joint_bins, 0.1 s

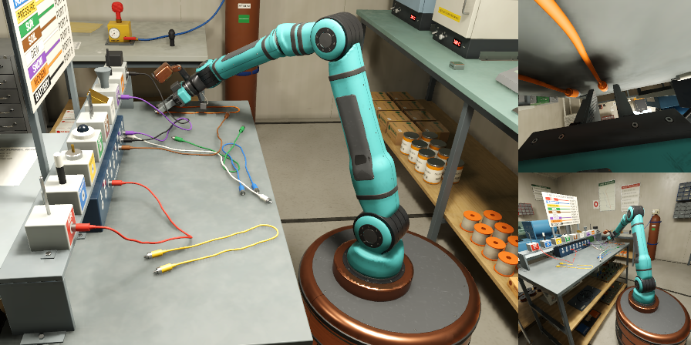R joints 44 19 101 69 40 -95, 769 -510 823, 81 3 -58, -4 100 0, 31. Base. Camera 594 1147 1521, -10 -86 -51, -99 10 4

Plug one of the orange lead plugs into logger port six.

128 128 128 128 128 128 72 128 128 128
